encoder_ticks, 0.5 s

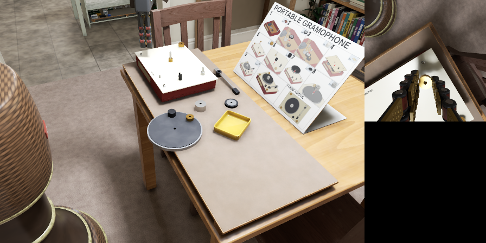R joints -24 30 31 76 0 43 -127, 619 262 145, 0 0 -100, 49 87 0, 23. Torso joints 254. Base. Camera 294 -766 658, 32 69 -65, 91 -42 0
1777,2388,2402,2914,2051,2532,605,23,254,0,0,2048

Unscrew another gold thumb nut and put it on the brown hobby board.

1836,2491,2347,2796,2052,2606,1092,18,254,0,0,2048
